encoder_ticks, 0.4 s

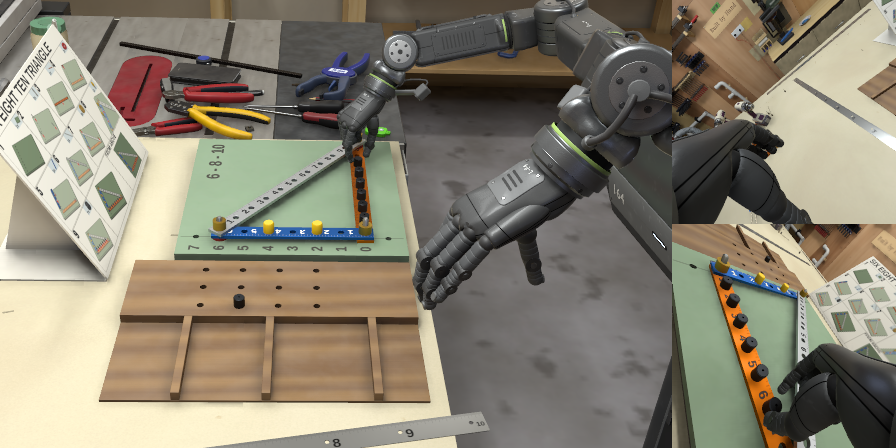R joints 110 103 -123 93 112 -48 -48, 391 -530 55, 0 0 -100, 89 45 0, 13, tips 13 21 105, 12 57 106, 6 37 54, -8 34 48, -18 34 44. L joints 163 63 -134 107 102 -76 36, 471 318 394, 0 0 -100, -100 0 0, 81, tips 13 10 103, 18 -89 104, 3 -90 105, -11 -90 102, -24 -88 86. Torso joints 773. Base. Camera 710 879 829, -16 -82 -54, -98 17 3
3300,3219,644,3103,3326,1500,1500,13,13,21,105,12,57,106,6,37,54,-8,34,48,-18,34,44,3899,2770,528,3264,3206,1189,2459,81,13,10,103,18,-89,104,3,-90,105,-11,-90,102,-24,-88,86,773,0,0,2048

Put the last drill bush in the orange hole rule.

3274,3156,712,3203,3213,1513,1731,17,13,18,105,13,60,106,5,37,62,-8,34,55,-17,33,49,3898,2769,528,3263,3206,1190,2458,81,13,10,103,18,-89,104,3,-90,105,-11,-90,102,-24,-88,86,773,0,0,2048
